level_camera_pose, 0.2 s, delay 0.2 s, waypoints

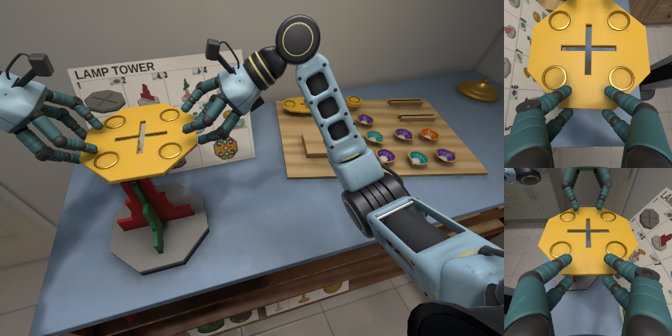R -104 289 360, -80 58 -18, -22 -1 98, 44, tips 19 -30 131, 19 30 131, -19 30 131, -19 -30 131. L -296 294 316, 48 87 13, 24 2 -97, 44, tips 19 30 131, 19 -30 131, -19 -31 131, -19 29 131. Base. Head -15 49. Camera 1346, 0 76 65, 100 0 0
R474572340420558482478499598044t500500500i500500500m500500500r500500500 L426574329548587513524502403044t500500500i500500500m500500500r500500500 B500500500 E500500

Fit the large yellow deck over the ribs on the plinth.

R470578326420557479475500597044m500499499r500500501 L424579313548587513526500403045m500501500r500501500
